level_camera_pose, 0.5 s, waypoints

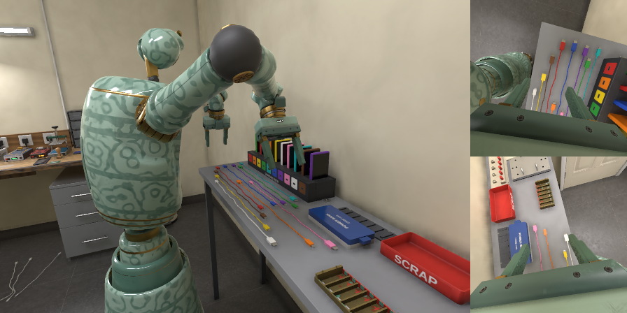R 125 200 652, 18 85 -50, -94 -1 -35, 77. L -93 246 1146, -7 98 19, 93 0 36, 70. Base. Camera 406, -1 26 96, 100 4 0
R531550413518585450406499465077 L477561537493598519593500536070 B500500500

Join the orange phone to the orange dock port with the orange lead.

R538584400518585450406499465017 L494584510492598518593501536021
